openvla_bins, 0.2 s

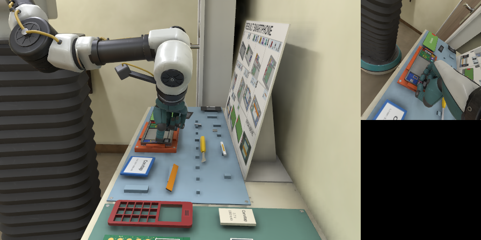R -50 51 716, -14 95 27, 5 -27 96, 1, tips 17 34 106, 19 56 108, 6 44 66, -10 42 58, -21 41 53. Base. Camera 1132, 0 -94 -34

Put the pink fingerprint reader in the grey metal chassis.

127 130 129 128 129 128 0 128 128 128 128 128 128 128 128 128 128 128 128 128 128 128 128 128 128
